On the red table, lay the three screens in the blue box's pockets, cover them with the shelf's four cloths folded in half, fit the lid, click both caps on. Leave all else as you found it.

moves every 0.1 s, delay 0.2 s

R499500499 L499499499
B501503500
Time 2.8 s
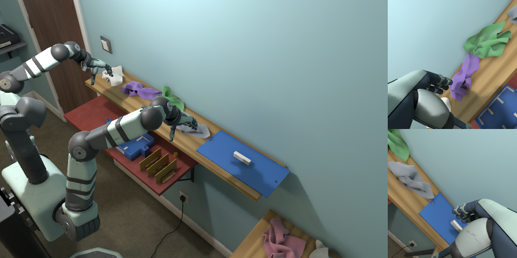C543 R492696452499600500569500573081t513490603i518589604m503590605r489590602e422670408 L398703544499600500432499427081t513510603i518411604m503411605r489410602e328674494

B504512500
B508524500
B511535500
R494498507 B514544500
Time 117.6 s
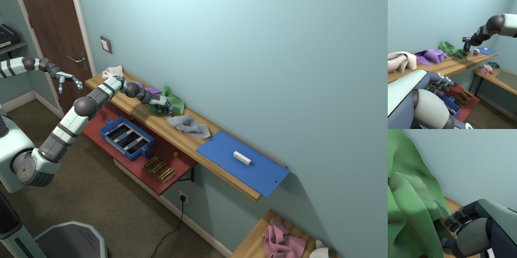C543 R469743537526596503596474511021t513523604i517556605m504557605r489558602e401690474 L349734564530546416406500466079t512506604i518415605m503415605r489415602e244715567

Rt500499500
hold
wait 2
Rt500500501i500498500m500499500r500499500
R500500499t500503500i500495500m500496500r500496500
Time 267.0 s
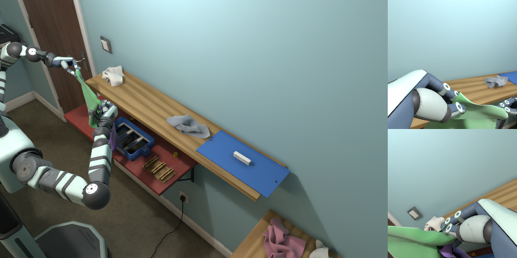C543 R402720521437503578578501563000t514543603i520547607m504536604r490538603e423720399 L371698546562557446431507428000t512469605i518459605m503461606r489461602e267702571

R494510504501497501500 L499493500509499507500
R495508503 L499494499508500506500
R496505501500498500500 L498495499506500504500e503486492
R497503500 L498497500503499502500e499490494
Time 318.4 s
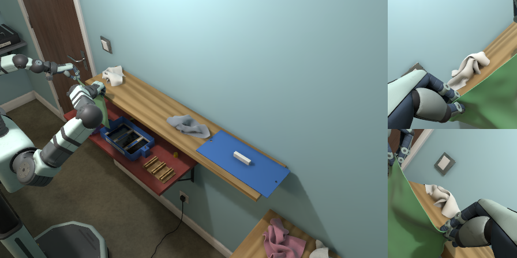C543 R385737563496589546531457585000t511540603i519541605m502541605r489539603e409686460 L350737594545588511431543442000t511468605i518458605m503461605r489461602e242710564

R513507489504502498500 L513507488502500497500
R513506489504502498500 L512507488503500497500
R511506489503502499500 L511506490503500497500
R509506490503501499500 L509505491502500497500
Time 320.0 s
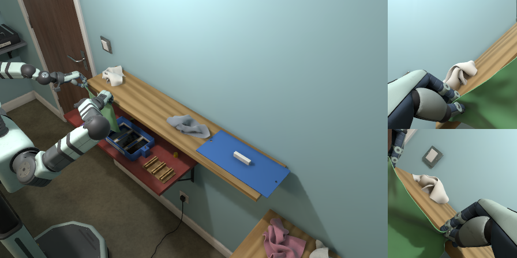C543 R395743556502584555534448578000t511540603i519541605m502541605r489539603e417692451 L360743587552584517434552445000t511468605i518458605m503461605r489461602e248708567

hold
hold
hold
hold
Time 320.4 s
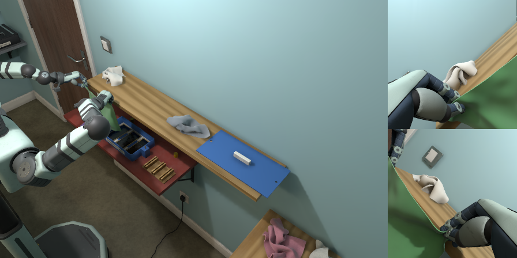C543 R395743556502584555534448578000t511540603i519541605m502541605r489539603e417692451 L360743587552584517434552445000t511468605i518458605m503461605r489461602e248708567

hold
hold
hold
hold
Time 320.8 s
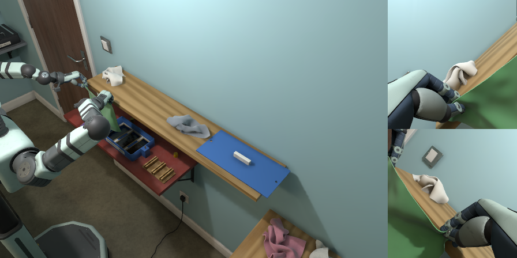C543 R395743556502584555534448578000t511540603i519541605m502541605r489539603e417692451 L360743587552584517434552445000t511468605i518458605m503461605r489461602e248708567

R500500498 L500500498
R501500497 L501500497
R504501495501500499500 L504501495501500499500
R507501492502501499500 L508501493501500498500
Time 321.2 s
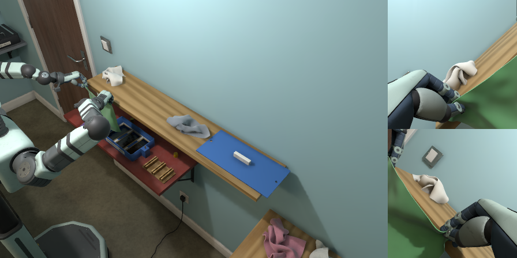C543 R395743555502584555534448578000t511540603i519541605m502541605r489539603e417692451 L360743587552584517434552445000t511468605i518458605m503461605r489461602e248708567

R510502490502501499500 L510502491501500498500
R512503490503501499500 L511503490502500498500
R512503490503502499500 L512503489502500498500
R512503489502502499500e508510488 L512503489502500498500
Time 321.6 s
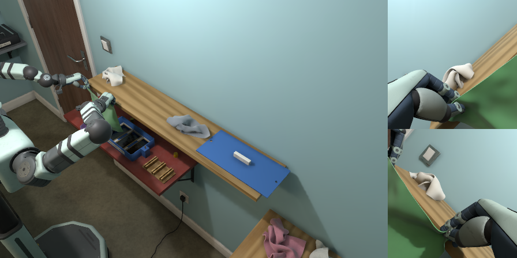C543 R398744553504582557534445577000t511540603i519541605m502541605r489539603e419693448 L363744584554582518436554446000t511468605i518458605m503461605r489461602e251707568

R512503489502502499500e509512487 L512502489502500498500
R511503490503502499500 L512502489502500498500
R511503490503501499500 L512503490502500498500
R511504490502501499500 L511504490502500498500
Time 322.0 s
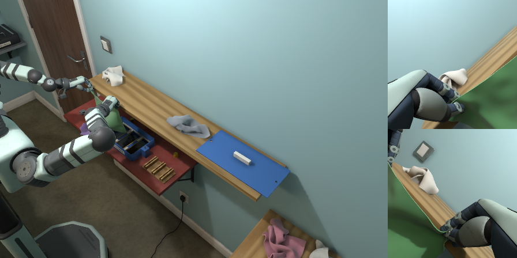C543 R404745549507580560535442574000t511540603i519541605m502541605r489539603e422697442 L369745580556580521437558448000t511468605i518458605m503461605r489461602e257705570

R509506492502502499500 L509506492502500498500
R507509494502502499500 L507509494502500498500e511509506
R505511496502502499500 L505512496501500498500
R504513497502502499500 L504513497501500498500
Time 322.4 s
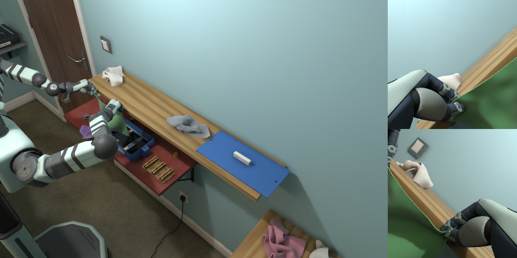C543 R409748546509578562536440571000t511540603i519541605m502541605r489539603e425701437 L374748577558578523439561449000t511468605i518458605m503461605r489461602e263704571

R503514498502502499500 L504514498
R503513498502502499500 L503514498501500498500
R503512498502501499500 L503512498
R502510498502501499500 L502509498501500499500
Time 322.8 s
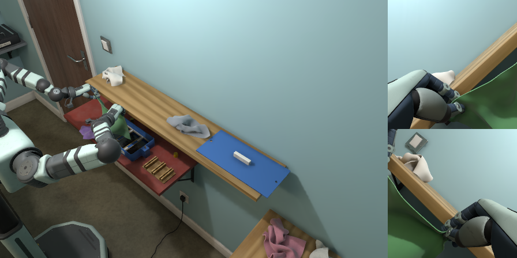C543 R411754545512576563538437568000t511540603i519541605m502541605r489539603e427706437 L376754576560576524441563450000t511468605i518458605m503462605r489461602e267708574

R501506498 L501505498
R500502498 L500502499501500499500
R500500499
L499500499
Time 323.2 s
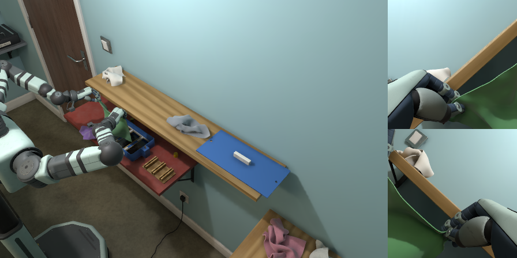C543 R412758545514575565538436567000t511540603i519541605m502541605r489539603e428710437 L377758576561575525441564451000t511468605i518458605m503462605r489461602e269712575

hold
hold
hold
hold
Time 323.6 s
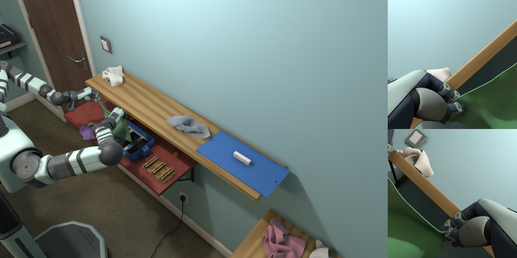C543 R412758545514575565538436566000t511540603i519541605m502541605r489539603e428711437 L377758576561575525442565451000t511468605i518458605m503462605r489461602e269713575

hold
R499500498 L500500498
R498501497 L500501498
R498503496 L500503498
R498506494 L501506498
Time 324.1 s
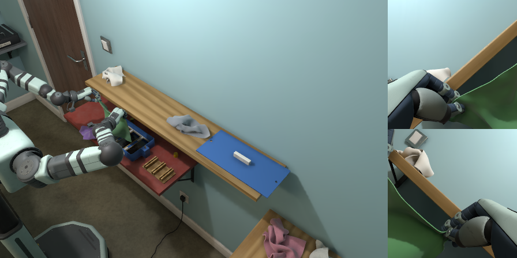C543 R412758545514575565538436566000t511540603i519541605m502541605r489539603e428711437 L377758576562575525442565451000t511468605i518458605m503462605r489461602e269713575

R497509493 L502508497
R496510492 L502510496
R496510491500501500500 L502510497
R496510492 L502510497
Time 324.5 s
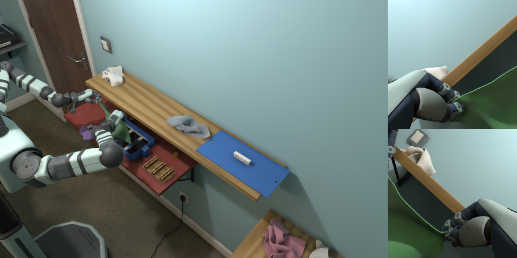C543 R411761543514575565538436567000t511540603i519541605m502541605r489539603e429713437 L378761575561575525442565451000t511468605i518458605m503462605r489461602e270714576

R496509493 L502509497
R497507494 L501507497
R498504495501500500500 L501504498
L500502498
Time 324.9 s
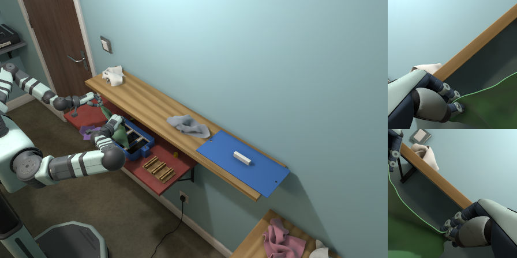C543 R410765539515575564538436566000t511540603i519541605m502541605r489539603e430716436 L379765574561575525442565451000t511468605i518458605m503462605r489461602e274717577

R499501498
hold
hold
hold
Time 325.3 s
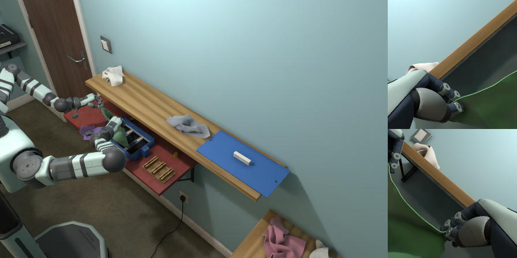C543 R410767538514575565539435566000t511540603i519541605m502541605r489539603e430718436 L379767574561575525442565451000t511468605i518458605m503462605r489461602e275718577

R499499499
hold
R498499500
hold
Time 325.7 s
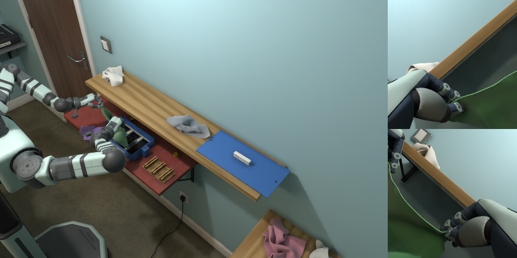C543 R410767538514575565539436566000t511540603i519541605m502541605r489539603e430718436 L379767574561575525442565451000t511468605i518458605m503462605r489461602e275718577

hold
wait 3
L499500499
R500501499 L499501500
R500503499 L499504500500501501500
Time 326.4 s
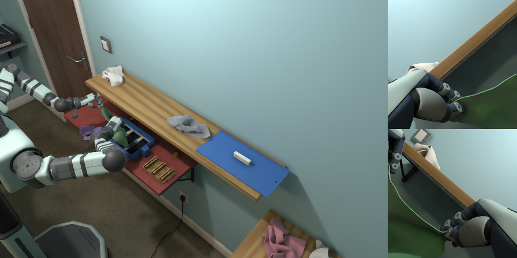C543 R409767539514575565538435566000t511540603i519541605m502541605r489539603e430718436 L379767574561575525442565451000t511468605i518458605m503462605r489461602e275718577

R500506500 L500507500
R501509501 L500510500
R503511502 L501513501
R505512504 L503514504501500500500
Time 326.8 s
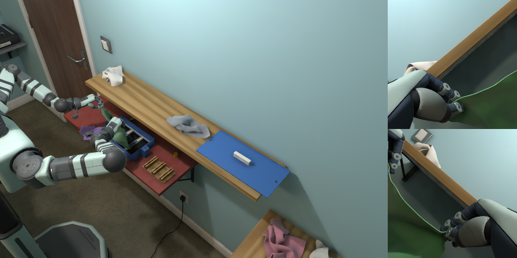C543 R409768539514575565539436566000t511540603i519541605m502541605r489539603e430719437 L379768574561575525441564451000t511468605i518458605m503462605r489461602e275719577

R506512506500500499500e500511507 L504513506e508512500
R507510509501500499500 L507510508501500499500
R509509510 L509508510
R510507512 L509506512501500499500
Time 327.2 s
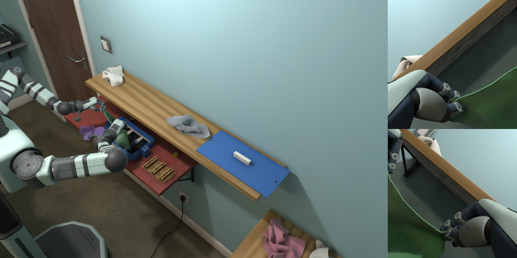C543 R412773541515575565538435566000t511540603i519541605m502541605r489539603e430723439 L381774576561575525440564452000t511468605i518458605m503462605r489461602e278723578

R510506512501500499500 L510505512
R510505513 L510504513
R511506513 L510503513
R511506513 L511502513
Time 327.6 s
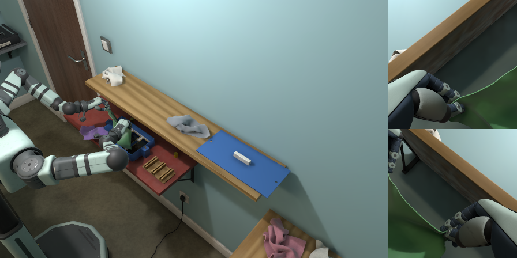C543 R416777546515574566538434565000t511540603i519541605m502541605r489539603e430725444 L385778581562574526441566452000t511468605i518458605m503462605r489461602e282725578

R510505512 L511502513
R510505513 L510502513
R510506513 L510502513
R510506513 L510502513
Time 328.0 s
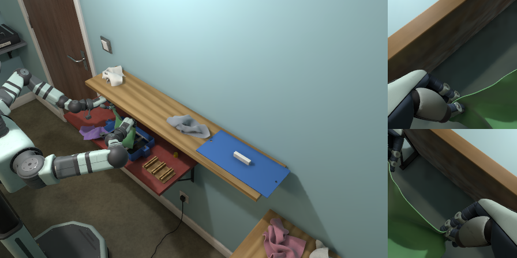C543 R421780553515574566537434565000t511540603i519541605m502541605r489539603e429726448 L390779588562574526441565452000t511468605i518458605m503462605r489461602e286725578

R510506512499500501500 L511502512
R509505512 L510503512499500501500
R508504511 L509502511e507505500
R507504508e498507508 L507501509
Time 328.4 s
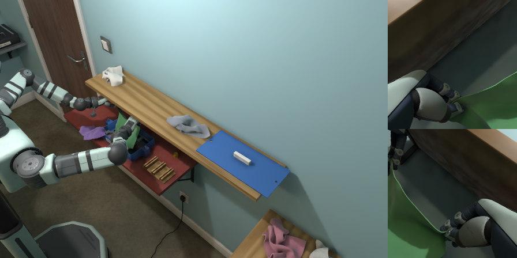C543 R426783559515574565538435566000t511540603i519541605m502541605r489539603e428728453 L395781594562574526441565452000t511468605i518458605m503462605r489461602e290725577

R504503505e498507505 L504501505
R502501502e499504504 L502499502
R500499500500500500500e499502502 L501499500
R500499499
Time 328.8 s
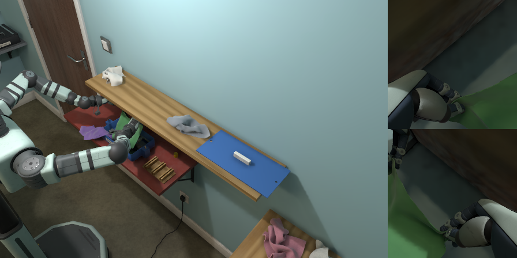C543 R429785563515575565538435566000t511540603i519541605m502541605r489539603e427730456 L398782598561575525441564452000t511468605i518458605m503461605r489461602e292727577

L499499499
hold
hold
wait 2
R499499498500501500500 L499499498500499500500
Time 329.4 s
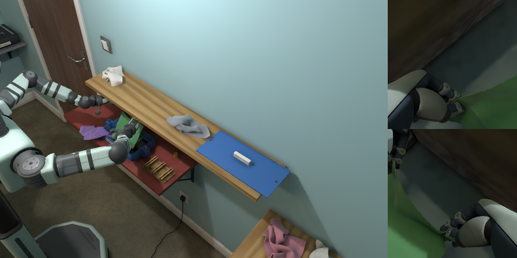C543 R429785563515575565538435566000t511540603i519541605m502541605r489539603e427730456 L399782599561575525441564452000t511468605i518458605m503461605r489461602e293727577

R498498497 L498498497
R495496495500503500500 L495497493500498500500
R493495491500506500500 L491497490500496500500
R489493487500508500500 L487497485500493500500
R487491484500510500500 L484495480500492500500
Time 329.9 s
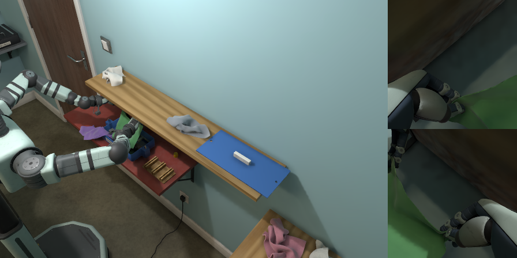C543 R429785563516575564540436565000t511540603i519541605m502541605r489539603e427730455 L398782597561575526442564450000t511468605i518458605m503462605r489461602e292726577

R485491482499510501500 L483494478499492500500
R483491481499509502500 L482494477498493501500
R483491480499507503500 L482495477497494501500
R484492480498506504500 L482495477496495501500
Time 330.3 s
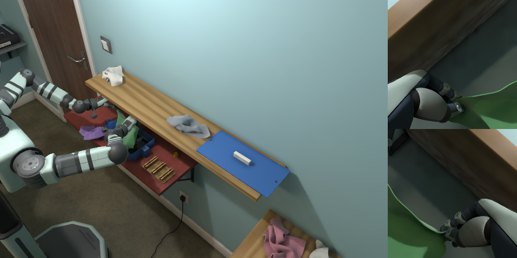C543 R424782556524576561549436560000t511540603i519541605m502541605r489539603e427728453 L392780590557575532448564444000t511468605i518458605m503462605r489461602e290725577

R484492481497504505500e505516482 L483493477494496502500e484510502
R484491482497503506500e504528481 L484493477494497503500e482520502
R486491487497502505500e501532488 L488493481494498503500e488525501
R491491491496501504500e498534495 L490492488495499503500
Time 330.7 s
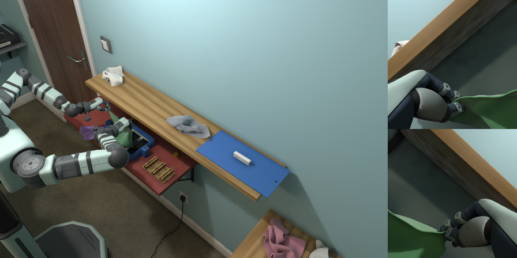C543 R417778548524579557558441557000t511541603i519541605m502541605r489539603e429730448 L384777580553579531451559436000t511468605i518458605m503462605r489461602e285726578

R493491493496501504500e494534504 L491493492496499504500
R495491493496501504500e491532512 L492492493496499504500
R497491494497501503500t506527483 L494492495496499503500
R498492496497501502500 L496493496497499503500
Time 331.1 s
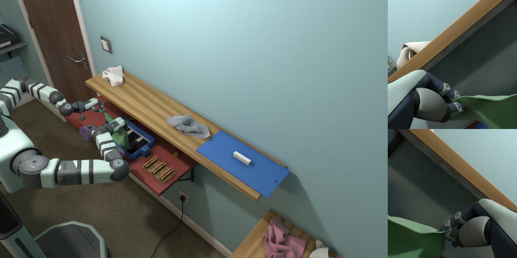C543 R412774543520583552563449558000t511541603i519541605m502541605r489539603e428744445 L379774573549583526450552431000t512468605i518458605m503461605r489461602e282736578

R497492497497500502500 L496493496497499503500
R489490502498498502500e500478519 L497492495497500502500e512489500
R487491503498497502500e507440515 L498492494497500502500e509477500
R500494495496501502500e508419505 L496493496497500503500e507469501
